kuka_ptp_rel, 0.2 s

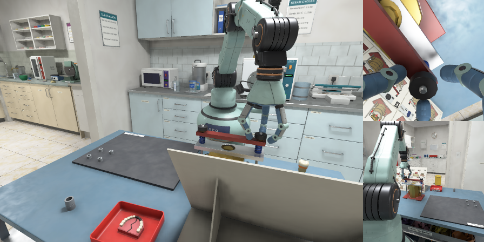R joints -22 37 71 -2 67 -93, 554 229 1061, 0 1 -100, -43 90 1, 44, tips 0 -30 147, 26 15 146, -26 15 146. Torso joints 308. Base. Camera 1071 222 1262, -86 -39 -32, -41 91 0

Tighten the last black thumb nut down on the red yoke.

PTP_REL {A1 -0.10, A2 0.13, A3 -0.26, A4 -0.19, A5 0.38, A6 -23.59}
GRIP(44.0)
